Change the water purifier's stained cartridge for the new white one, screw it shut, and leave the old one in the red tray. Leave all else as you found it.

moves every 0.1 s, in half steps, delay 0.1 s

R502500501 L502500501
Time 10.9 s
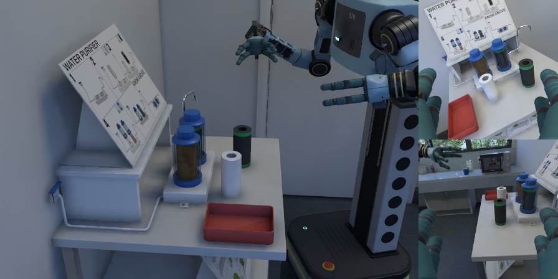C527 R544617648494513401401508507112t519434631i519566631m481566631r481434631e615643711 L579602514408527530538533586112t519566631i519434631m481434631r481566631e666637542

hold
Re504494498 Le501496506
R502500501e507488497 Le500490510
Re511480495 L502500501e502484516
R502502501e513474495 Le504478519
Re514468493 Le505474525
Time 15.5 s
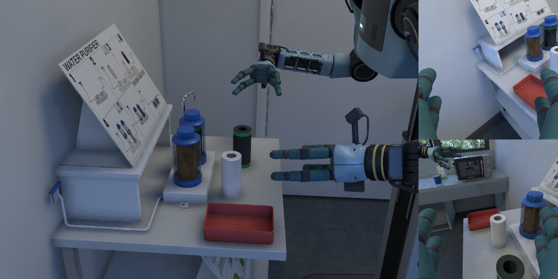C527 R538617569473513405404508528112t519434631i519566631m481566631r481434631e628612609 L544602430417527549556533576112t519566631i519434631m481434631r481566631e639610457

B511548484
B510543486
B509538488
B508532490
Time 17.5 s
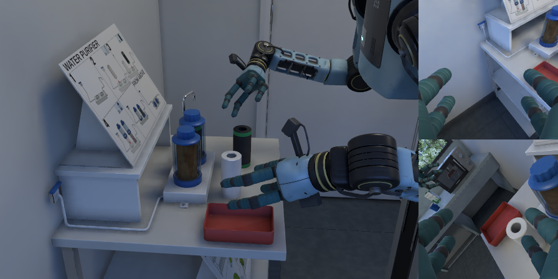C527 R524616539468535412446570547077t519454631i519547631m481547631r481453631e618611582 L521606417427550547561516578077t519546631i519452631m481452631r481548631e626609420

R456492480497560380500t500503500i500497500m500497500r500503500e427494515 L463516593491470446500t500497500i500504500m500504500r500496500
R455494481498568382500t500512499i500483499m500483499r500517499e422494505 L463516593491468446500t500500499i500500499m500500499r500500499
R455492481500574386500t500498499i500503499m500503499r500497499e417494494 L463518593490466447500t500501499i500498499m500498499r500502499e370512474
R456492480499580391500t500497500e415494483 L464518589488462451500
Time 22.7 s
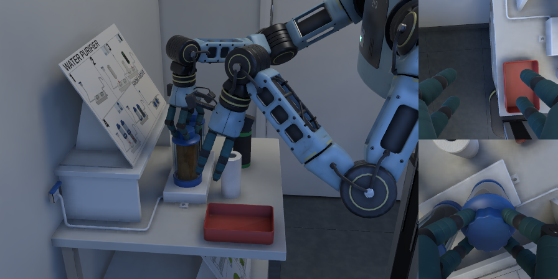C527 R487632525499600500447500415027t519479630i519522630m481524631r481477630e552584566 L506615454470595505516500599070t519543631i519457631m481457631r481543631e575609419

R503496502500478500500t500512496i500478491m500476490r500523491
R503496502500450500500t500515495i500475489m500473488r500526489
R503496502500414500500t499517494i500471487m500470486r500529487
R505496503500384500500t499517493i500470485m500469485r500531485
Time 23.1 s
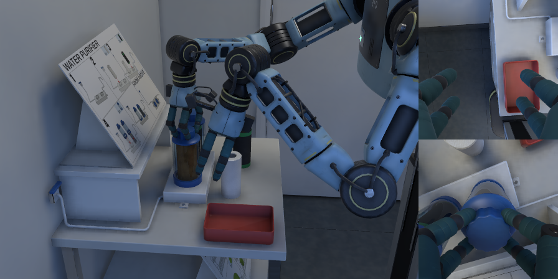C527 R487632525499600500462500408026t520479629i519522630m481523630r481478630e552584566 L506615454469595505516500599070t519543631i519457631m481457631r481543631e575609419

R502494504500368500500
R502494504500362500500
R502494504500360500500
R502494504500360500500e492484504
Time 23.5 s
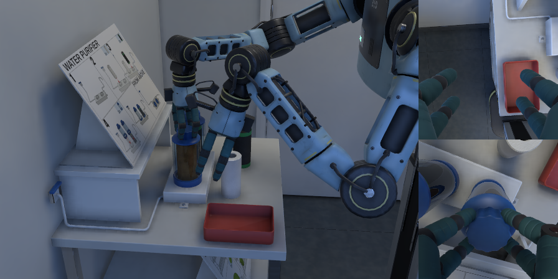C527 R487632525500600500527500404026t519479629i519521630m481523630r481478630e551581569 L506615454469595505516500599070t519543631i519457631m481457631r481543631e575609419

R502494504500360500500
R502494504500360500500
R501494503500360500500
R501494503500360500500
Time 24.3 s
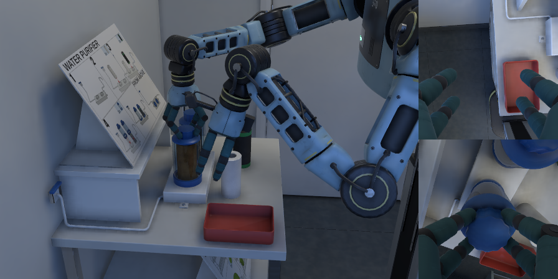C527 R487631525501600500589499545026t519479629i519521630m481523630r481478630e548575571 L506615454469595505517500599070t519543631i519457631m481457631r481543631e575609419

R502494501500360500500
R502494501500360500500
R502494501500360500500
R502494501500360500500
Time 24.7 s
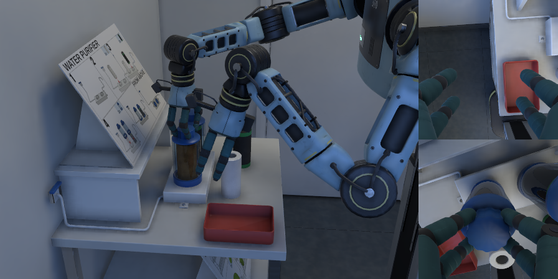C527 R487631525501600500528499596026t519479629i519521630m481523630r481478630e547572572 L506615454469595505517500599070t519543631i519457631m481457631r481543631e575609419

R503494499500360500500e498492499
R504494501500362500500
R504494501500362500500
R504494501498360499500
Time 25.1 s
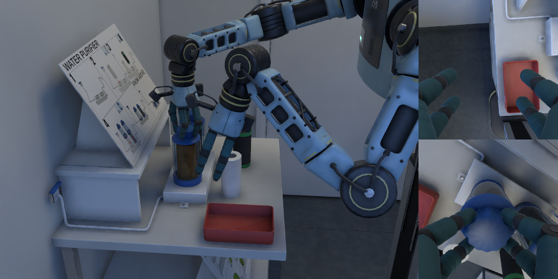C527 R487631525501600501448500586026t519479629i519521630m481523630r481478630e547570572 L506615455470595505517500599070t519543631i519457631m481457631r481543631e575609419

R504494501498360499500
R504494501498360499500
R504494501500360500500
R505494503500368500500
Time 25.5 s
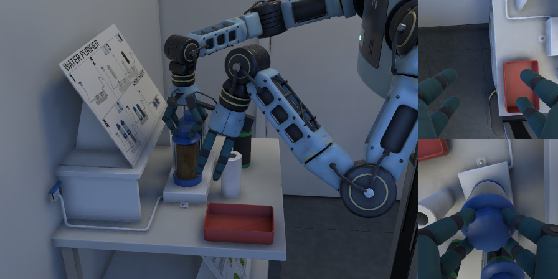C527 R487631525500600501404500530026t519479629i519521630m481523630r481478630e546568573 L506615455470595505517500599070t519543631i519457631m481457631r481543631e575609419

R503494502500406500500
hold
hold
Rt499514496i501474489m501472488r501527488
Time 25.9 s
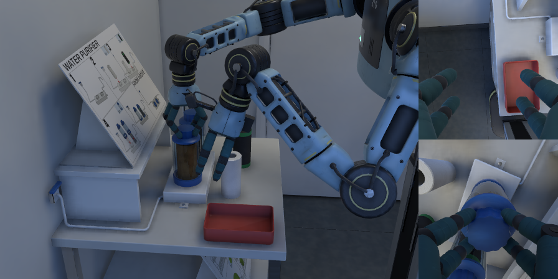C527 R487631525500600501405500469026t519479629i519521630m481523630r481478630e546567573 L506615454469595505516500599070t519543631i519457631m481457631r481543631e575609419

Rt499509498i501480493m501478492r501521492
Rt499511497i501478491m501477491r501523491
Rt499506498i501489496m501488496r501512496
R503494502t500501500i500499500m500499500r500501500
R503492502500506500500t500498500i500502500m500502500r500498500
R503494502500512500500t500496500i500504500m500504500r500496500
R503494502500530500500t500494500i500507500m500506500r500494500
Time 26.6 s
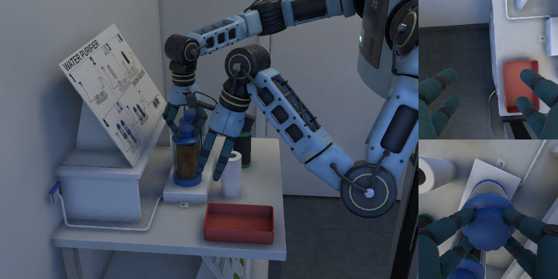C527 R487631525500600501405500469030t520477630i519523631m481525631r481476631e546566573 L506615454469595505517500599070t519543631i519457631m481457631r481543631e575609419

R503496502499556502500t499493500i500507500m500506500r500493500
R503500502499586502500i500506500m500504500r500495500
R503500499500612500500t499497500i500503500
R503500499500630500500t500499501e503516492
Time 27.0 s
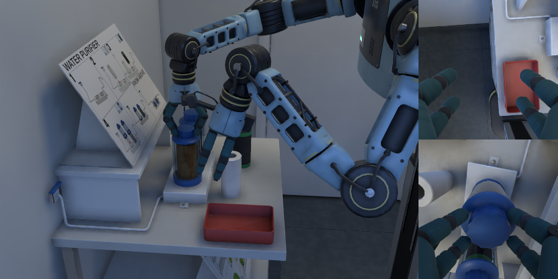C527 R487630525500600500400500498044t519470630i519530631m481531631r481470631e546567574 L506615455469595505517500599070t519543631i519457631m481457631r481543631e575609419

R503498499500638500500
R503500502499642502500
R503498502499644502500
R503500502499644502500
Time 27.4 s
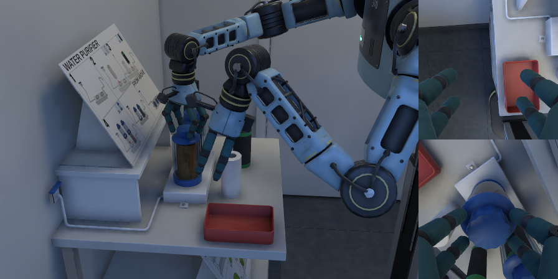C527 R487630525501600500421500561046t519469631i519531631m481531631r481469631e547569573 L506615454469595505517500599070t519543631i519457631m481457631r481543631e575609419

R502498501500644500500
R502498501500644500500
R503498499500644500500
R504500501500642500500
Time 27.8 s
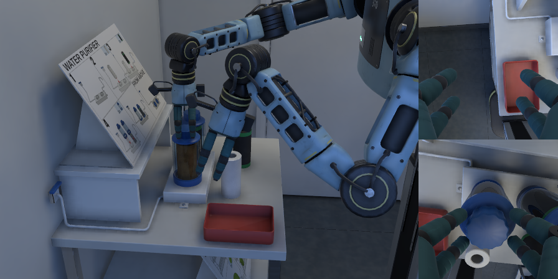C527 R487630525500600500494500600046t519469631i519531631m481531631r481469631e547571573 L506615455469595505517500599070t519543631i519457631m481457631r481543631e575609419

R503500499500642500500e505520489
R503498499500644500500
R503500499500644500500
R502498501500644500500
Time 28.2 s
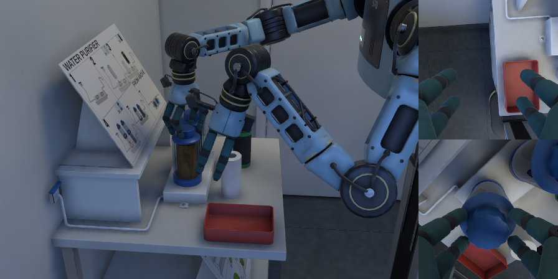C527 R487630525500600499578500562046t519469631i519531631m481531631r481469631e548574572 L506615455469595505517500599070t519543631i519457631m481457631r481543631e574609419

R502500501500642500500
R502498501500642500500
R504500501500644500500
R504498501500644500500
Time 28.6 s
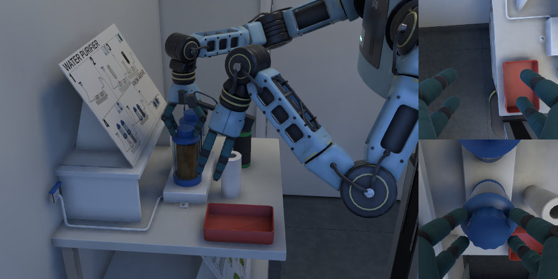C527 R487630525500600500598500482046t519469631i519531631m481531631r481469631e549576571 L506615455469595505517500599070t519543631i519457631m481457631r481543631e574609419

R503498499500644500500
R502498501500618500500e504516483
R503500499500572500500
R502500501500532500500
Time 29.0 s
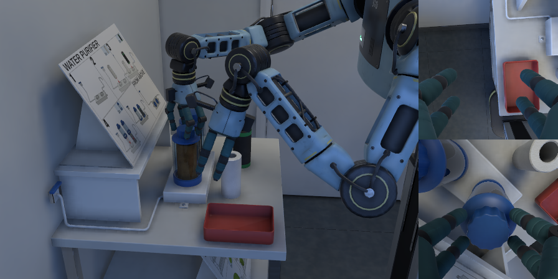C527 R487630525500600500554500416046t519469631i519531631m481531631r481469631e550579569 L506615455469595505517500599070t519543631i519457631m481457631r481543631e574609419

R503500502
hold
hold
R503498499500498500500t500506500i500495501m500495501r500505501
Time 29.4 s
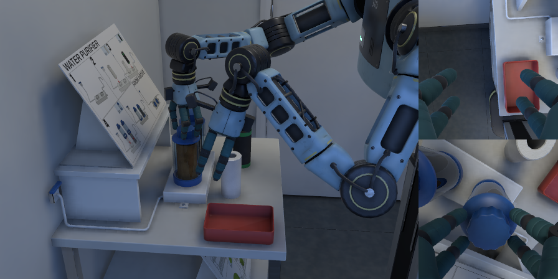C527 R487630525500600500542500409046t519469631i519531631m481531631r481469631e550580569 L506615455469595505517500599070t519543631i519457631m481457631r481543631e575609419

Rt500512500i500489501m500489501r500511501
R503498499500496500500t500512500i500488500m500488500r500511500
Rt500503499i500496499m500496499r500504499
R502498501500496500500t500508497i500488496m500487496r500512496
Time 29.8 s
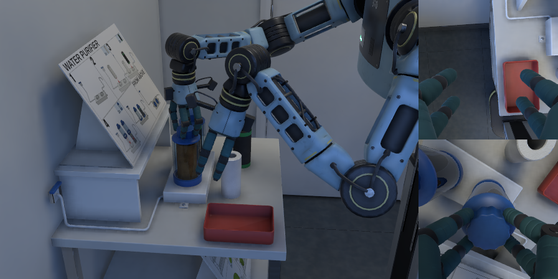C527 R487630525500600500543500410031t519477632i519524632m481525632r481476632e550580569 L506615455469595505517500599070t519543631i519457631m481457631r481543631e575609419

R502500501500488500500t500515494i500477491m500476491r500523491
R502498501500454500500t500519492i500472488m500471487r500528488
R502498501500414500500
R502496501500382500500
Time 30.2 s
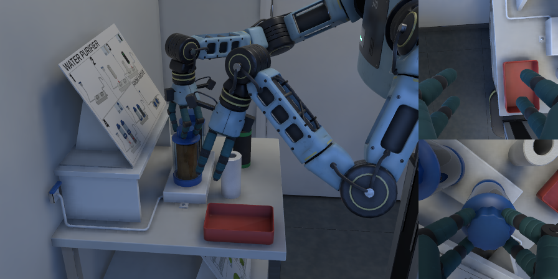C527 R487630525500600500551500414028t519478630i519522631m481523631r481478630e550579569 L506615455469595505517500599070t519543631i519457631m481457631r481543631e575609419

R502496501500368500500t499519492i500470486m500469485r500530486
R502496501500362500500t499520492i500469485m500468484r500531485
R502496501499360502500
R502496501499358502500
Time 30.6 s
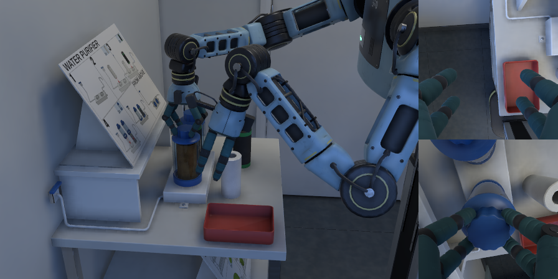C527 R487630525500600500598500480027t520479630i519522630m481523631r481478630e549576570 L506615455469595505517500599070t519543631i519457631m481457631r481543631e575609419

R502496501500358500500
R503496499500358500500
R503496499500360500500e496488499
R503496499499360502500
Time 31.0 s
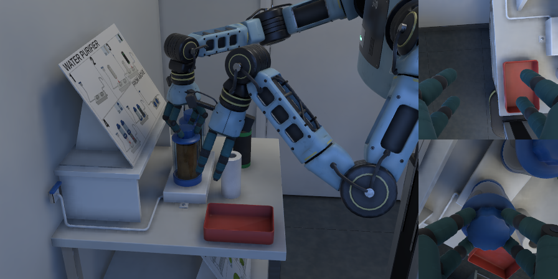C527 R487630525501600500580500560027t520479630i519522630m481523631r481478630e548573572 L506615455469595505516500599070t519543631i519457631m481457631r481543631e575609419

R503496499499360502500
R503496499499358502500
R503496499500358500500
R503496499500358500500
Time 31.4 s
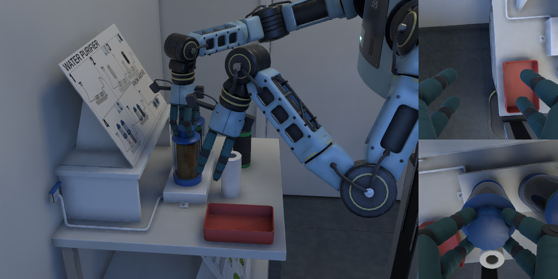C527 R487630525500600500509500600027t520479630i519522630m481523631r481478630e547571572 L506615455469595505517500599070t519543631i519457631m481457631r481543631e575609419

R503496499500358500500
R504496501498358499500
R504496501498360499500
R504496501498360499500
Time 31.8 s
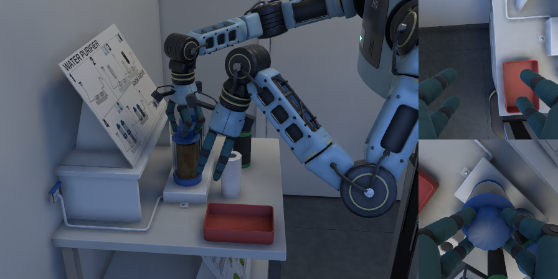C527 R487630525501600500432500573027t520479630i519522630m481523631r481478630e546569573 L506615455469595505517500599070t519543631i519457631m481457631r481543631e575609419

R504496501500360500500
R504496501500358500500e500494500
R504496501500366500500
R503496502498404499500
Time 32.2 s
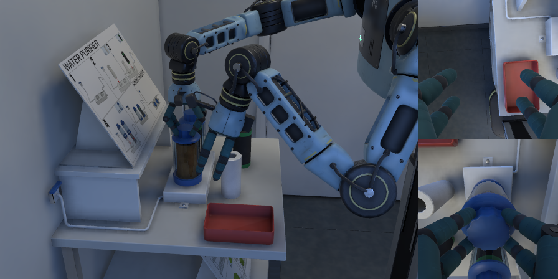C527 R487630525500600501400500499027t520479630i519522630m481523631r481478630e546567573 L506615455469595505516500599070t519543631i519457631m481457631r481543631e575609419

hold
hold
R503496499500496500500
hold
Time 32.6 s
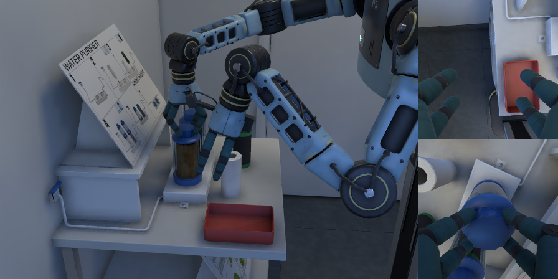C527 R487630525500600500405500468027t520479630i519522630m481523631r481478630e546566574 L506615454469595505516500599070t519543631i519457631m481457631r481543631e575609419

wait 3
R504494501
hold
Rt498519492i501469485m501468484r501531485
Ri501469485m501468484r501531485
Ri501470485m501468484r501531485
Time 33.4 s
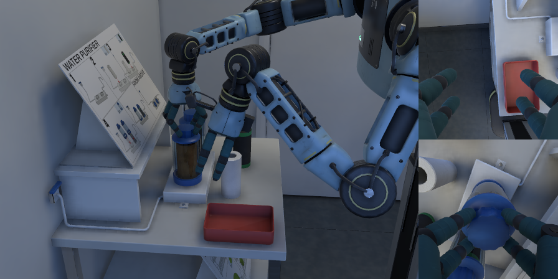C527 R487630525500600500405500468027t519479630i519522630m481523631r481478630e546566574 L506615455470595505516500599070t519543631i519457631m481457631r481543631e575609419

Ri501470485m501468484r501531485
Ri501470485m501468484r501531485
Rt500510497i501484494m501483494r501516494
R503496499500502500500t501500500i500500501m500500501r500501500
R503498499500506500500t500498500i500502500m500502500r500498500
R503498499500512500500t499496500i500504500m500504500r500496500
R503500499500530500500t499494500i500506499m500506499r500494500
R502500501500556500500t499492501i500507500m500506500r500493500
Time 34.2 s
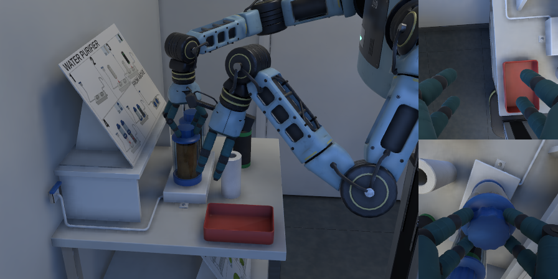C527 R487630525500600500404500471033t519476630i519525631m481526631r481475631e546566573 L506615455469595505517500599070t519543631i519457631m481457631r481543631e575609419

R503500502500586500500t500495501m500504500
R503498502500612500500r500497500
R503498502500630500500i500501500
R502498501500640500500
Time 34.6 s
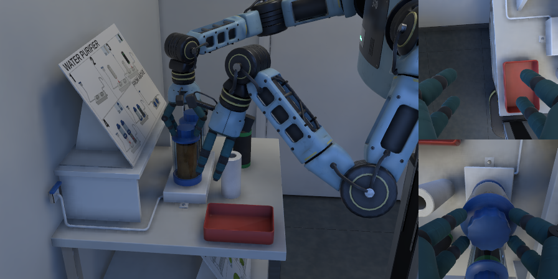C527 R487630525500600500401500514046t519469631i519531631m481531631r481469631e546567573 L506615454469595505517500599070t519543631i519457631m481457631r481543631e575609419

R502500501502642501500
R502500501501644503500e503520492
R502498501501644503500
R503498502499644502500
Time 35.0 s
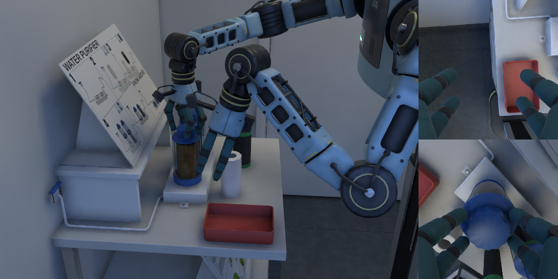C527 R487630525500600500444500583046t519469631i519531631m481531631r481469631e547569573 L506615455469595505517500599070t519543631i519457631m481457631r481543631e575609419

R503498502500644500500
R504500501500644500500
R503500499500642500500
R503500499500642500500
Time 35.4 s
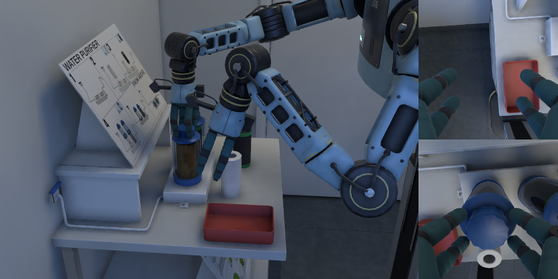C527 R487630525500600500526500597046t519469631i519531631m481531631r481469631e547572572 L506615455469595505517500599070t519543631i519457631m481457631r481543631e575609419

R503498499500644500500
R503500499500644500500
R502498501502644501500
R502498501500644500500
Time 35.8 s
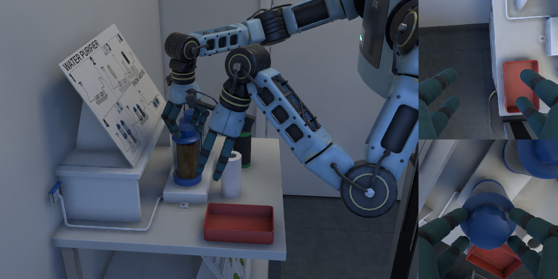C527 R487630525500600500584500554046t519469631i519531631m481531631r481469631e548574572 L506615455469595505517500599070t519543631i519457631m481457631r481543631e575609419

R502498501500644500500e505520486
R503500499500644500500
R504500501500642500500
R504500501500642500500
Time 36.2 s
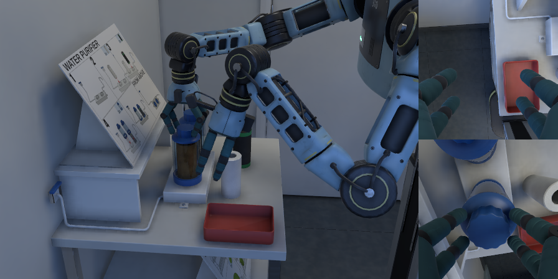C527 R487630525500600500592500461046t519469631i519531631m481531631r481469631e549577570 L506615455469595505517500599070t519543631i519457631m481457631r481543631e574609419

R503498502500618500500
R502498501500574500500
hold
hold
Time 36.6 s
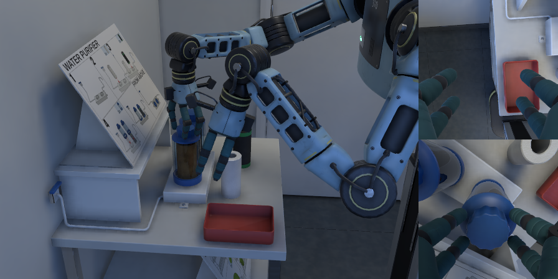C527 R487630525500600500549500413046t519469631i519531631m481531631r481469631e550579569 L506615455469595505517500599070t519543631i519457631m481457631r481543631e574609419

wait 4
R503500502
R503502502
hold
hold
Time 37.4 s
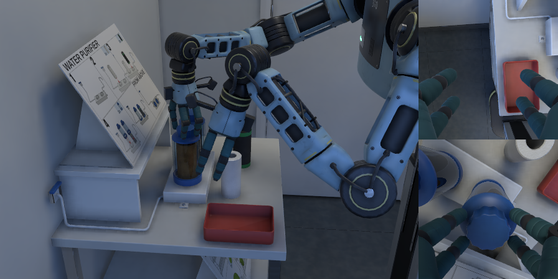C527 R487630525500600500542500409046t519469631i519531631m481531631r481469631e550579569 L506615455469595505517500599070t519543631i519457631m481457631r481543631e574609419

hold
R502498501500498500500t500506500i500495500m500494500r500505500
Rt500512500i500489500m500488500r500511500
R503498499500498500500t500512500i500489500m500488500r500511500
R503500499500498500500t500505500i500491500m500495500r500509500
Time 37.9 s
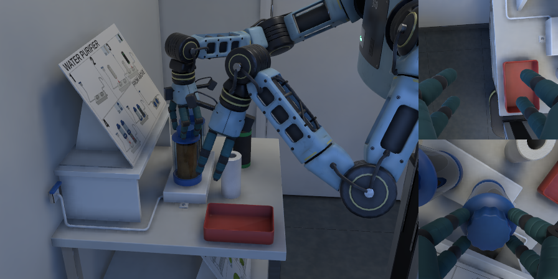C527 R487630525500600500542500409037t519474631i519527631m481527631r481473631e550579569 L506615455469595505517500599070t519543631i519457631m481457631r481543631e574609419

R503500499500496500500t500504499i500494499m500494499r500505499
R502500501500488500500t500513495i500481494m500481493r500518494
R502500501500454500500t500522490i500469486m500469485r500530486
R502498501500414500500t499523490i500467484m500467484r500533484
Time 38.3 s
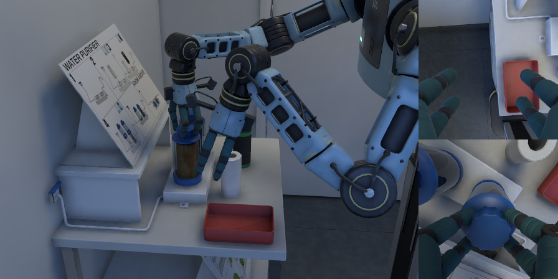C527 R487630525500600500545500411030t519478631i519524631m481523631r481476631e550579569 L506615455469595505517500599070t519543631i519457631m481457631r481543631e574609419

R502498501500382500500i500467484m500467484
R502498501500368500500i500466484
R502498501500362500500
R502496501500360500500
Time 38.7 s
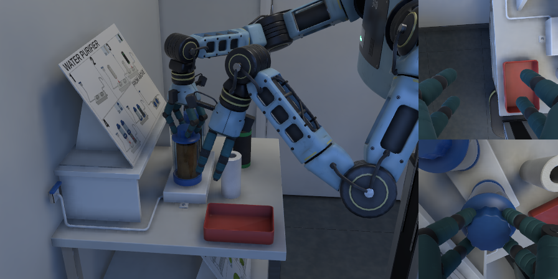C527 R487630525500600500587500451028t519479630i519523631m481522631r481478630e549577570 L506615455469595505517500599070t519543631i519457631m481457631r481543631e574609419

R502496501499358502500e497488505
R502496501499358502500
R502498501499358502500
R502498501500360500500
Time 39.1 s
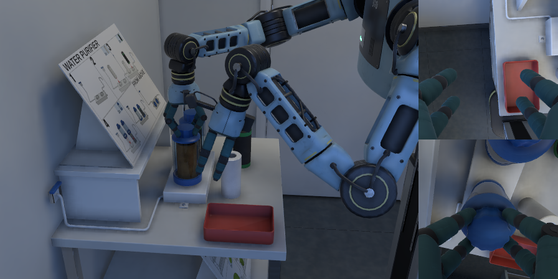C527 R487630525500600500595500532028t519479630i519523631m481522631r481478630e548574571 L506615455469595505517500599070t519543631i519457631m481457631r481543631e574609419

R502498501500360500500
R502498501500358500500
R502496501499358502500
R502496501499358502500
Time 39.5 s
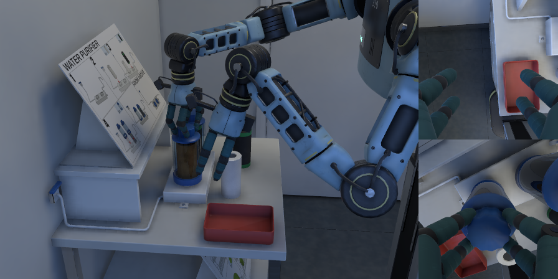C527 R487630525500600500540499592028t519479630i519523631m481522631r481478630e547572572 L506615454469595505516500599070t519543631i519457631m481457631r481543631e575609419

R502498501500360500500
R502498501500360500500
R502498501500358500500
R502496501498358499500e497494498
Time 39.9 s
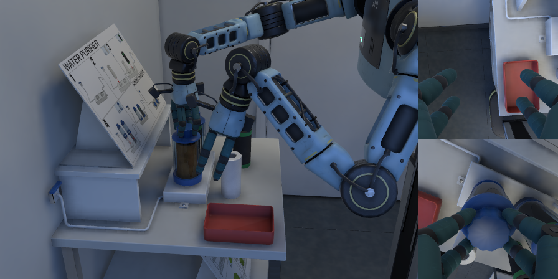C527 R487630525500600500468500595028t519479630i519523631m481522631r481478630e547569573 L506615455469595505517500599070t519543631i519457631m481457631r481543631e575609419

R502496501500358500500
R502498501500360500500
R502498501500360500500
R502498501500366500500
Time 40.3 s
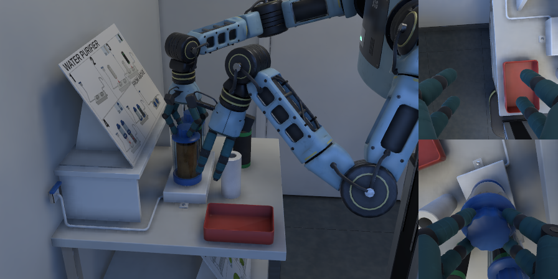C527 R487630525500600500408500540028t519479630i519523631m481522631r481478630e546568573 L506615455469595505517500599070t519543631i519457631m481457631r481543631e575609419

R502498501500404500500
hold
hold
hold
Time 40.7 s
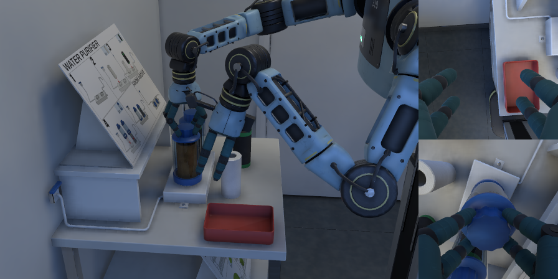C527 R487630525500600500405500470028t519479630i519523631m481522631r481478630e546566574 L506615454469595505517500599070t519543631i519457631m481457631r481543631e575609419

hold
Ri500466483r500532484
Rt500511496i500482493m500482494r500517494
Rt500501500i500500501m500499500r500500501
R501498498500506500500t500498500i500502500m500502500r500498500
R503498499500512500500t500496500i500504500m500504500r500496500
R503498499500530500500t499492500i500507500m500508500r500493500
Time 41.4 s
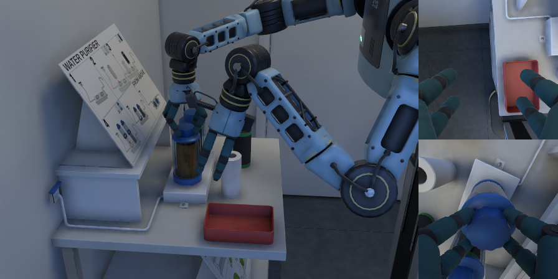C527 R487630525500600500405500469031t520477631i519525631m481524631r481475631e546566574 L506615455469595505517500599070t519543631i519457631m481457631r481543631e575609419

R503498499500554500500t499491500i500507500m500508500r500492500
R502498501500586500500t499494500i500504500m500505500r500496500
R502498501500614500500t500498500
R502498501500632500500
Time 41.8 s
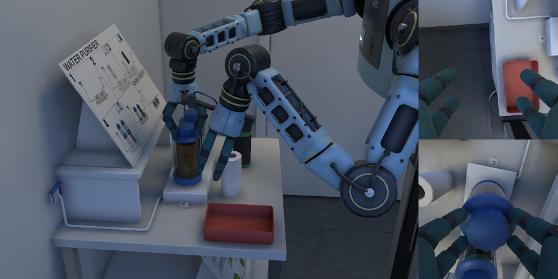C527 R487630525500600500400500497046t519469631i519531631m481531631r481469631e546567573 L506615455469595505516500599070t519543631i519457631m481457631r481543631e575609419

R502500501500640500500
R502500501500642500500e503516492
R503500499500642500500
R504498501500644500500
